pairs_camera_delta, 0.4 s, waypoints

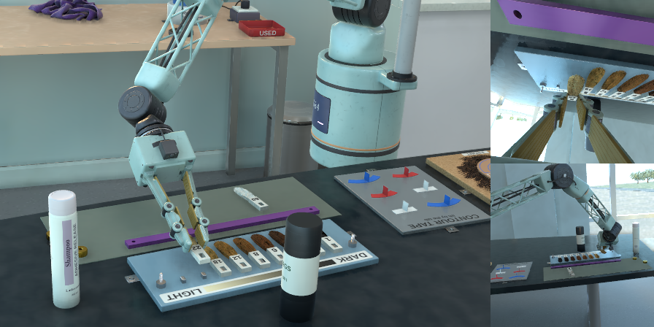R -106 149 1608, 36 80 -48, 89 -14 44, 23. Camera 839, 5 -92 -39

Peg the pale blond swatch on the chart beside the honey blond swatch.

position x=+3 y=+24 z=-4 rotation rx=-0.8 ry=+0.7 rz=+0.5 grip=-2
